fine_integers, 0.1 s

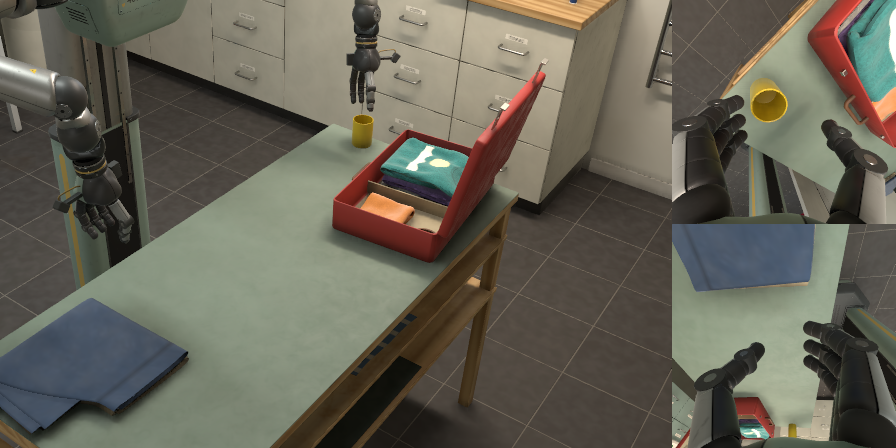R 352 -364 201, 7 13 -99, -100 -1 -7, 45, tips 0 -32 145, 23 30 146, 0 31 146, -23 31 147. L 368 536 138, 19 -19 -96, 69 -67 27, 89, tips 0 54 145, 23 -53 147, 0 -53 147, -23 -52 147. Base. Camera 1453 -1243 1190, -45 68 -58, 82 57 5
35166,-36388,20090,-21361,21028,684,4502,0,-3207,14475,2303,3035,14639,0,3065,14640,-2303,3059,14660,36773,53615,13783,26598,11202,1492,8933,0,5415,14490,2303,-5281,14672,0,-5287,14676,-2303,-5244,14692,0,0,0

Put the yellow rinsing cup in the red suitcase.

35163,-36422,20077,-21371,21020,672,4541,0,-3196,14467,2303,2986,14632,0,3002,14633,-2303,2996,14653,36318,53752,12796,26471,11291,1515,9022,0,5474,14484,2303,-5335,14665,0,-5327,14673,-2303,-5349,14682,-5,11,1
